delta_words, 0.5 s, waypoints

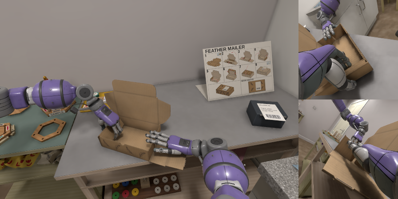R 20 576 415, -55 80 24, -75 -60 28, 28, tips 56 104 74, 27 141 98, 4 153 102, -18 145 97. L -217 526 501, -10 99 5, -92 -11 37, 41, tips 15 -19 125, 24 -76 125, 6 -74 126, -10 -40 67. Base. Camera 558, -4 57 82, 100 7 0

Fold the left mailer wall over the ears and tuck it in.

R right 1 down 12 near 1 tipnear 2 tipright 1 close 3t500500500i503495506m500501499r494490509 L right 2 up 1 away 2 tipaway 3 tipleft 7 close 40t502469491i499515497m499516494r500500496
